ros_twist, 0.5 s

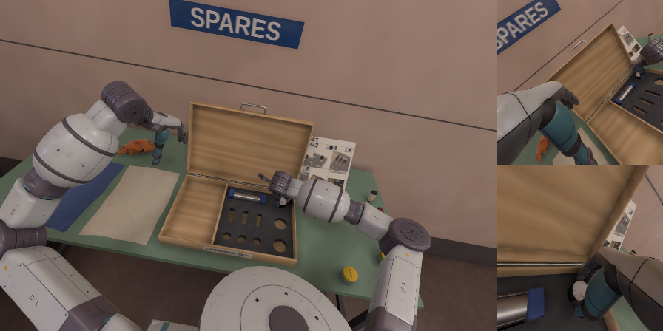R 821 -93 53, 0 0 -100, 79 -61 0, 41, tips 21 25 153, 30 87 155, 6 86 154. L 680 378 382, 1 0 -100, -94 33 -1, 119, tips 21 14 152, 30 -130 154, 6 -130 154. Base. Camera 62 102 928, 74 0 -67, 11 -98 13

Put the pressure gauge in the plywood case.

right_twist: {linear: {x: 0.000, y: 0.000, z: 0.000}, angular: {x: 0.00, y: 0.00, z: 0.00}}
right_gripper: {position: 0.043}
right_thumb: {thumb_x: -0.003, thumb_y: -0.038, thumb_z: 0.008}
right_index: {index_x: 0.001, index_y: 0.025, index_z: 0.005}
right_middle: {middle_x: 0.000, middle_y: 0.013, middle_z: 0.003}
left_twist: {linear: {x: 0.000, y: 0.000, z: 0.000}, angular: {x: 0.00, y: 0.00, z: 0.00}}
left_gripper: {position: 0.119}
left_thumb: {thumb_x: 0.000, thumb_y: 0.000, thumb_z: 0.000}
left_index: {index_x: 0.000, index_y: 0.000, index_z: 0.000}
left_middle: {middle_x: 0.000, middle_y: 0.000, middle_z: 0.000}
cmd_vel: {linear: {x: 0.000, y: 0.000}, angular: {z: 0.000}}
